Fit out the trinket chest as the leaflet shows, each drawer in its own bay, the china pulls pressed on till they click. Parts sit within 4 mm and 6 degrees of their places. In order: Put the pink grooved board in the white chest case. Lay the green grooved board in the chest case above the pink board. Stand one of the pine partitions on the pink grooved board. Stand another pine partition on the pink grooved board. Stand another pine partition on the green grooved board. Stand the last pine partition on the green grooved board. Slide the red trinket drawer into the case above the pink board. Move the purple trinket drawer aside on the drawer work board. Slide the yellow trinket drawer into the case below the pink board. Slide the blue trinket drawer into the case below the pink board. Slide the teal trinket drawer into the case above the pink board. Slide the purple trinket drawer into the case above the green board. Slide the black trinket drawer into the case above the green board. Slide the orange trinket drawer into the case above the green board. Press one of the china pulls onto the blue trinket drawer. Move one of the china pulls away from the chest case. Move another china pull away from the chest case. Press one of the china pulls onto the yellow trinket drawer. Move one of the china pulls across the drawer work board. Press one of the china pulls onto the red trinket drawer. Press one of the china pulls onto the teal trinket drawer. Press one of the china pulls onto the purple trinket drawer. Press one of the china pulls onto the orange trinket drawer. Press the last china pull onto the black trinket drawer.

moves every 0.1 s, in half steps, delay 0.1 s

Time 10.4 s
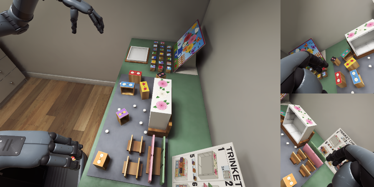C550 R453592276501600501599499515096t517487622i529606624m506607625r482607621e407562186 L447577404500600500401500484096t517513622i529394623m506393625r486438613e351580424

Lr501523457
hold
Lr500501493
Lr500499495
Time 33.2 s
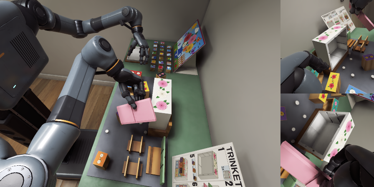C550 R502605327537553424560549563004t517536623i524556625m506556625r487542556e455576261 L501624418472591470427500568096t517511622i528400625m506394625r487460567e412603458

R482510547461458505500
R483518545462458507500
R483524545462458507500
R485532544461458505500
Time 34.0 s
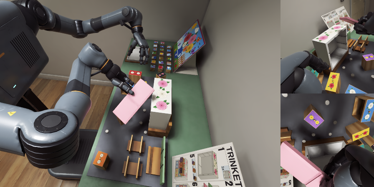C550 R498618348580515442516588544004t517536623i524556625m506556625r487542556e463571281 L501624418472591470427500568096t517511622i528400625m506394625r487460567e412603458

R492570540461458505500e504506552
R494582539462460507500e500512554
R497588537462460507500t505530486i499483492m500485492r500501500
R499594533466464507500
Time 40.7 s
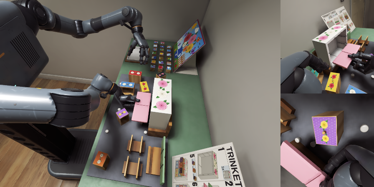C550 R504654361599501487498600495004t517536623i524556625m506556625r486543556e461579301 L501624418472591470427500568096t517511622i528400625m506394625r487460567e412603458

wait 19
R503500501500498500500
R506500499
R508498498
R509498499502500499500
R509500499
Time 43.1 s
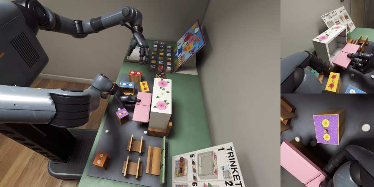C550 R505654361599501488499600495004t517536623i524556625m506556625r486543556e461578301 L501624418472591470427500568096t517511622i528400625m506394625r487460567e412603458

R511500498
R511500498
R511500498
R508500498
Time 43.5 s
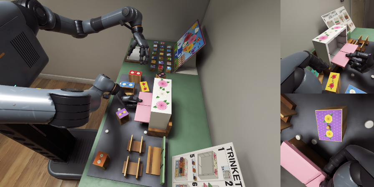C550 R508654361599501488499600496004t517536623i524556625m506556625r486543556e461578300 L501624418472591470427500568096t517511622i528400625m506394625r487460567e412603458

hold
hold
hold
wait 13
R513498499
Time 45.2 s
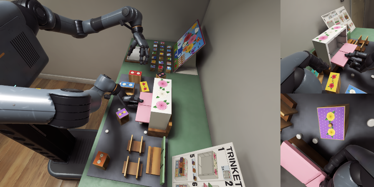C550 R508654361599501488499600496004t517536623i524556625m506556625r486543556e461578300 L501624418472591470427500568096t517511622i528400625m506394625r487460567e412603458

R528498497
R542500493
R550500493
R551500492
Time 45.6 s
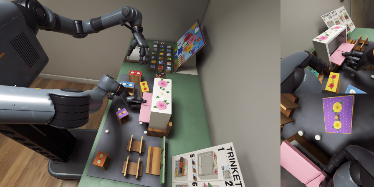C550 R517654360599501488499600496004t517536623i524556625m506556625r486543556e461578300 L501624418472591470427500568096t517511622i528400625m506394625r487460567e412603458

R547500492
R536500494
R524500497
R513500499
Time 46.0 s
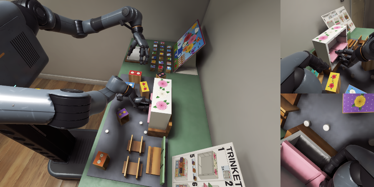C550 R525654359599501488499600496004t517536623i524556625m506556625r486543556e461578300 L501624418472591470427500568096t517511622i528400625m506394625r487460567e412603458

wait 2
Rt503526489i499484493m500488494
Rt501511497i500493498m500495498
Rt500499500i500501500m500501500
Rt500499500i500501500
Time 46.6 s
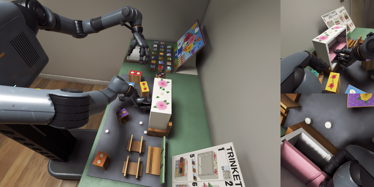C550 R526654359599501488499600496006t517534624i524557625m506556625r486543556e461578300 L501624418472591470427500568096t517511622i528400625m506394625r487460567e412603458

Rt500499500i500502500m500502500
Rt500499500i500502500m500502500
Rt500496500i500504500m500505500
Rt500492500i501507500m500509500r500499504
Rt500494500r500499505
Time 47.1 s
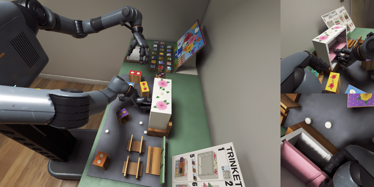C550 R526654358599501488499600496016t517530624i525562625m506563625r486543557e461578300 L501624418472591470427500568096t517511622i528400625m506394625r487460567e412603458

Rt500497500m500504500r500499505
Ri500502500r500499505
Rr500499505
Rr500499504
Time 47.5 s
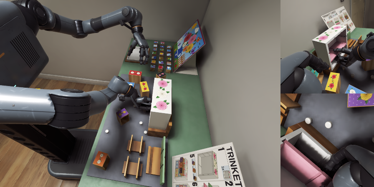C550 R526654359599501488499600496024t517526624i525567625m506567625r487541564e461578300 L501624418472591470427500568096t517511622i528400625m506394625r487460567e412603458

hold
hold
R497498499t500501500i500499500e502492503
R484500501503502501500
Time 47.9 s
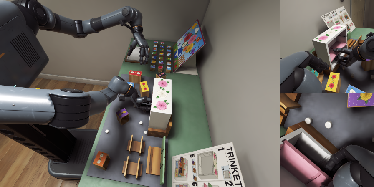C550 R526654358599501488499600496023t517527624i525567625m506567625r487540566e461577300 L501624418472591470427500568096t517511622i528400625m506394625r487460567e412603458

R469500500504504500500
R465500496512512497500
R463502490522522494500
R470502481531532493500
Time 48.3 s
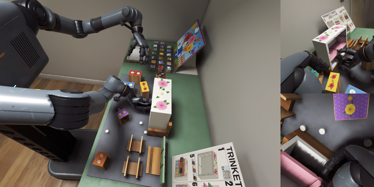C550 R518654357598500479501600506022t517527624i525566625m506567625r487540566e461579299 L501624418472591470427500568096t517511622i528400625m506394625r487460567e412603458

R479502473537538491500
R481502469539540490500
R481500469541542491500
R482498467541544491500
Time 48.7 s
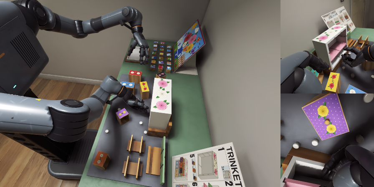C550 R513655350587505451513594533022t517527624i525566625m506567625r487540566e459585293 L501624418472591470427500568096t517511622i528400625m506394625r487460567e412603458

R481496462540542489500
R482494459539542490500e494512464
R480492456540542492500
R478490453540544492500
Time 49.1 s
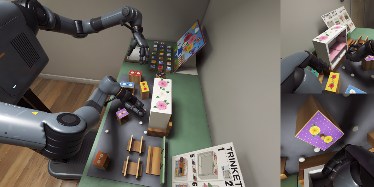C550 R508654341569518430533578552022t517527624i525566625m506567625r487540566e458588284 L501624418472591470427500568096t517511622i528400625m506394625r487460567e412603458

R479488447540544492500
R480484444538544493500
R479482440537544491500
R478480434537546491500
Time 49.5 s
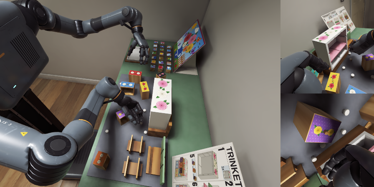C550 R503651328544538419557558558022t517527624i525566625m506567625r487540566e453591270 L501624418472591469427500568096t517511622i528400625m506394625r487460567e412603458

R479478428537544491500e468500426
R484474421535544492500
R487470414535546492500
R496470411537546491500
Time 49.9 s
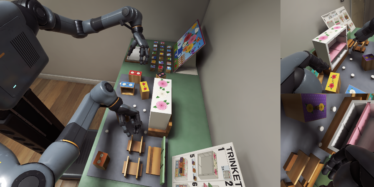C550 R498647311520559422578538549022t517527624i525566625m506567625r487540566e444591252 L501624418472591469427500568096t517511622i528400625m506394625r487460567e412603458

R509472408536546490500
R530476411532546487500e454480441
R550484422531546486500e469482461
R575496439533546484500e486494485
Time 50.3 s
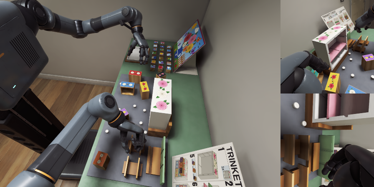C550 R503642292502578437594519526022t517527624i525566625m506567625r487540566e434587239 L500624418472591470427500568096t517511622i528400625m506394625r487460567e412603458

R594510454532546483500e501508506
R603520472531542481500
R601528489528538480500
R586528499523532484500
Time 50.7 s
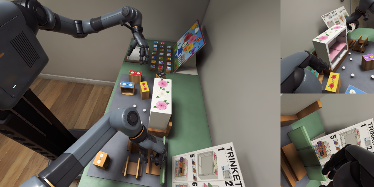C550 R524646286495591458600504497022t517527624i525566625m506567625r487540566e437591244 L501624418472591470427500568096t517511622i528400625m506394625r487460567e412603458

R568522503518524487500
R536512506509512492500
R512504504
hold
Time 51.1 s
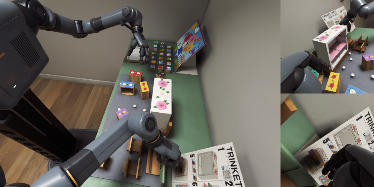C550 R534649286496594466599499485022t517527624i525566625m506567625r487540566e440594249 L501624418472591470427500568096t517511622i528400625m506394625r487460567e412603458

hold
hold
hold
hold
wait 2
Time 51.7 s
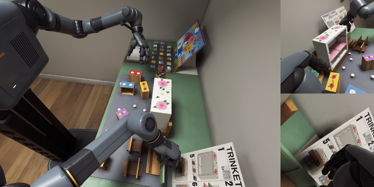C550 R533649287496594466599499486022t517527624i525566625m506567625r487540566e440594249 L501624418472591470427500568096t517511622i528400625m506394625r487460567e412603458

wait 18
R500516500
R500532500
R499542498e500510507
R499544498e500510507
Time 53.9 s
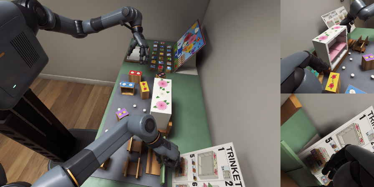C550 R533654287496594466599499485022t517527624i525566625m506567625r487540566e440595250 L501624418472591470427500568096t517511622i528400625m506394625r487460567e412603458

R500536500
R500524500
R499514498
hold
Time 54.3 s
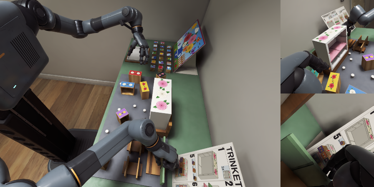C550 R534661286496594466599499485022t517527624i525566625m506567625r487540566e439597252 L501624418472591470427500568096t517511622i528400625m506394625r487460567e412603458

hold
R500498500
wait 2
Rt500504500i500495500m500494500
Rt500505500i499494500
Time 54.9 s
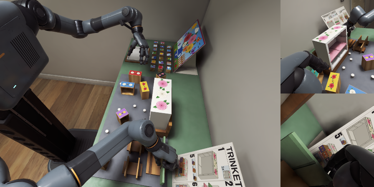C550 R534661286496594466599499485020t517528624i525565625m506565625r487540566e439597252 L501624418472591470427500568096t517511622i528400625m506394625r487460567e412603458

Rt500505500i499494500m500494500
Rt500504500i499494500m500494500
Rt500504500i499494500m500494500
Rt500504500i499493499m500493499
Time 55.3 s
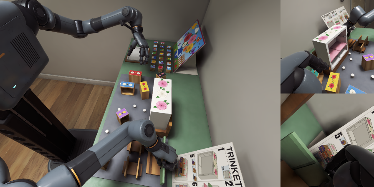C550 R534661286496594466599499485008t517533624i524557625m506558626r487540566e439597252 L501624418472591470427500568096t517511622i528400625m506394625r487460567e412603458

Rt500504499i500497499m500497499
Rt502517494i499492497m500493496r500500498
Rt503528488i499487494m500489493r500500497
Rt504532485i499484492m500485491
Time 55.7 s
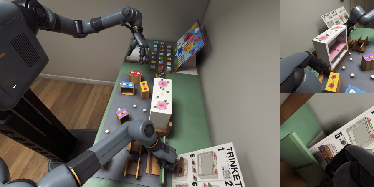C550 R534661286496594466599499486004t517535623i524556625m506556625r487541565e439597252 L501624418472591470427500568096t517511622i528400625m506394625r487460567e412603458

Rt504530486r500500497
Rt504531486i499482493m500484492r500500497
R498498501
R500492500r500500497
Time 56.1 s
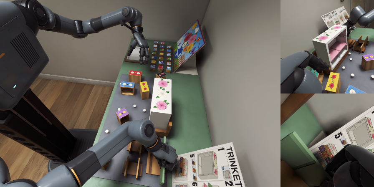C550 R533661286496594466599499486004t516535623i524556625m506556625r487541561e439597252 L501624418472591470427500568096t517511622i528400625m506394625r487460567e412603458

R500484500
R500476500
R498474501t505531486r500501498
R498476501
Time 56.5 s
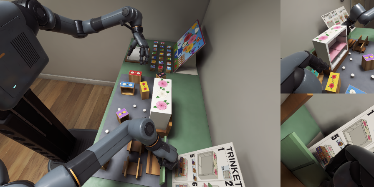C550 R533657286497594466599498486004t517535623i524556625m506556625r487541559e439596251 L501624418472591470427500568096t517511622i528400625m506394625r487460567e412603458

R500482500
R502490499i499482492r500501499
R500496500
hold
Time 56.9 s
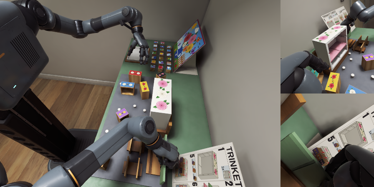C550 R533654286496594466599499486004t517535623i524556625m506555625r487542557e440595250 L501624418472591470427500568096t517511622i528400625m506394625r487460567e412603458

hold
hold
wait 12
R496488505491490501500
R491474512480478503500
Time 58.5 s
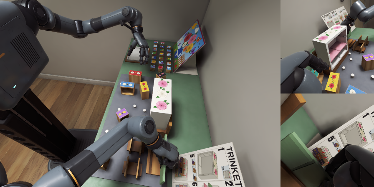C550 R533653287497593463599499488004t517535623i524556625m506555625r486542557e440595250 L501624418472591470427500568096t517511622i528400625m506394625r487460567e412603458

R489462516471470506500
R485456521465464508500
R483452522462460507500e515466493
R482452520460458508500e514462492
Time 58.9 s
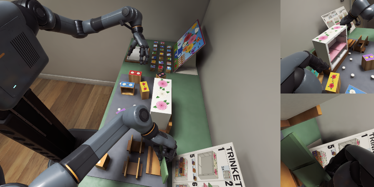C550 R530644290506581441599504515004t517535623i524556625m506555625r486542557e442589249 L501624418472591470427500568096t517511622i528400625m506394625r487460567e412603458

R480450522459458506500e512466493
R478448525459458506500e512464493
R476444529460458508500e513462494
R473440533460460508500
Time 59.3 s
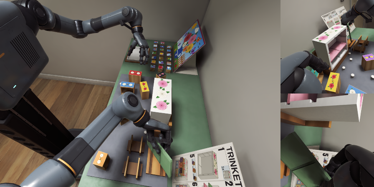C550 R526631295524560424589518543004t517535623i524556625m506555625r486542557e445581247 L501624418472591470427500568096t517511622i528400625m506394625r487460567e412603458

R471438537460460508500
R470436539460458508500
R469438541459458506500
R466440544459460506500
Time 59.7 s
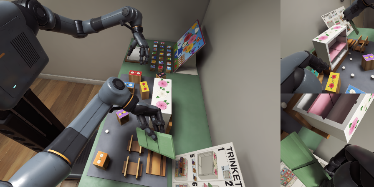C550 R520617304547537420571538559004t517535623i524556625m506555625r486542557e447573247 L501624418472591470427500568096t517511622i528400625m506394625r487460567e412603458

R466442547460460508500
R465446550460458508500
R465450550459458506500
R466458552459458506500e518456517
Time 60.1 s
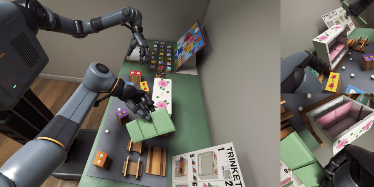C550 R513604315570516430548561563004t517535623i524556625m506555625r486542557e450565249 L501624418472591470427500568096t517511622i528400625m506394625r487460567e412603458

R466468556460458508500e519462523
R467476558460458508500e519472526
R468488559459458506500e518474529
R468502559459460506500
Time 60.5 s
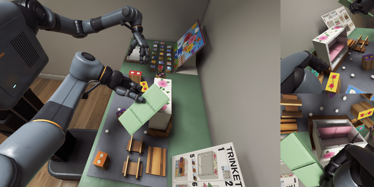C550 R507599328588502453525581552004t517535623i524556625m506555625r486542557e454558254 L501624418472591470427500568096t517511622i528400625m506394625r487460567e412603458

R469518564460460508500
R473534566460458508500
R477552566462458507500
R479566565464460506500
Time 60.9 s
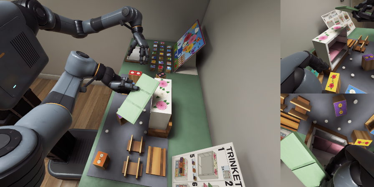C550 R501606344599498483507595530004t517535623i524556625m506555625r486542557e459557264 L501624418472591470427500568096t517511622i528400625m506394625r487460567e412603458

R483582560466464507500
R487592555468468506500
R492598547474472504500e511532556
R496598540480476505500e506534552
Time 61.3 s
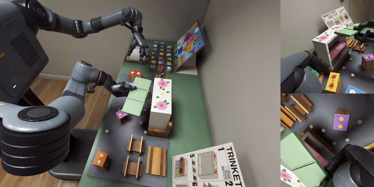C550 R499626357600500508500600507004t517535623i524556625m506555625r486542557e463563277 L501624418472591470427500568096t517511622i528400625m506394625r487460567e412603458

R508582528484484505500e504526540
R518560515490488504500e500522523
R522534505
R522512498498498501500
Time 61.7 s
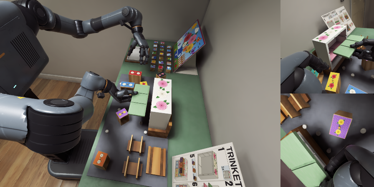C550 R502640362599503517497600498004t517535623i524556625m506555625r486542557e463568283 L501624418472591470427500568096t517511622i528400625m506394625r487460567e412603458

R513504499
R504500500
hold
hold
hold
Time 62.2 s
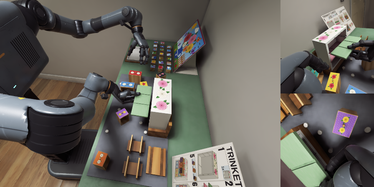C550 R504640361599503517497600498004t517535623i524556625m506555625r486542557e463568283 L501624418472591470427500568096t517511622i528400625m506394625r487460567e412603458

hold
Rt505531486i498481491m500486492
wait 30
R502500499497498499500
R504500500497496499500
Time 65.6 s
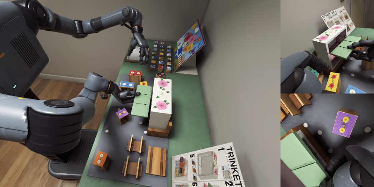C550 R504640361598503517497600497004t517535623i524555625m506555625r486542557e463568283 L501624418472591470427500568096t517511622i528400625m506394625r487460567e412603458

R507500500
R509500499
R511498498
R511498498
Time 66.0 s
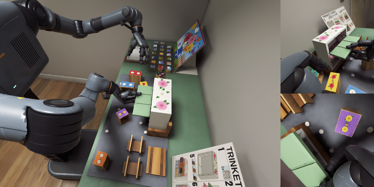C550 R506640361598503518497600497004t517535623i524555625m506555625r486542557e464567283 L501624418472591470427500568096t517511622i528400625m506394625r487460567e412603458

R512500497
R511500498
R506500499
hold
